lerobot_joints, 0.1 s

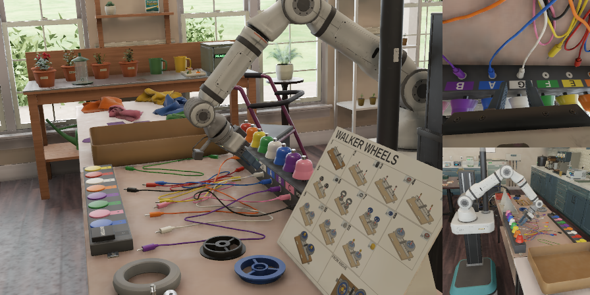R joints -86 49 91 -11 82 -10, 131 444 875, 15 -66 -73, 98 22 0, 35. Torso joints 492. Base. Camera -1252 827 1302, 95 -20 -26, -22 -97 -4
{"j1.pos": -86.4, "j2.pos": 48.8, "j3.pos": 91.2, "j4.pos": -11.3, "j5.pos": 82.0, "j6.pos": -10.4, "grip.pos": 31, "t1.pos": 491.8, "forward.pos": 0.0, "left.pos": 0.0, "turn_left.pos": 0.0}

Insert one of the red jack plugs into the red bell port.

{"j1.pos": -83.3, "j2.pos": 48.8, "j3.pos": 91.1, "j4.pos": -19.0, "j5.pos": 79.6, "j6.pos": -17.0, "grip.pos": 37, "t1.pos": 491.8, "forward.pos": -0.2, "left.pos": 0.0, "turn_left.pos": 0.0}
